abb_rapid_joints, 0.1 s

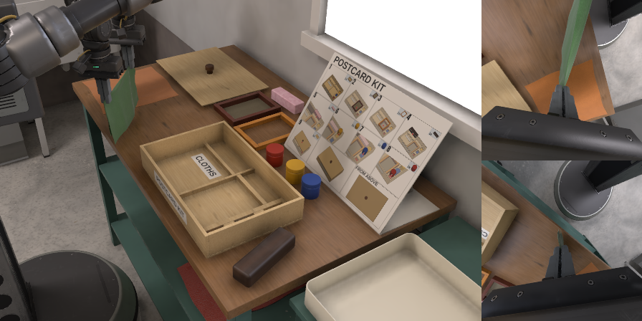R joints 107 -8 -102 128 -69 5 168, 304 8 153, 0 0 -100, -84 55 0, 2. L joints 110 28 -115 127 -67 5 63, 424 192 154, 0 0 -100, -84 54 0, 2. Torso joints 734. Base. Camera 101 -1277 842, 35 73 -59, 90 -44 0
T_ROB_R: MoveAbsJ [106.8,-8.3,-101.7,127.9,-68.9,4.6,168.4], vmax, fine, tool0;
T_ROB_R: g_MoveTo 2.3;
T_ROB_L: MoveAbsJ [110.0,27.7,-115.0,126.8,-67.1,5.1,63.5], vmax, fine, tool0;
T_ROB_L: g_MoveTo 2.1;
Set_torso [733.8];
Set_base [0.0,0.0,0.0];

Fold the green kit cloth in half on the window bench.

T_ROB_R: g_MoveTo 5.2;
T_ROB_L: g_MoveTo 2.7;
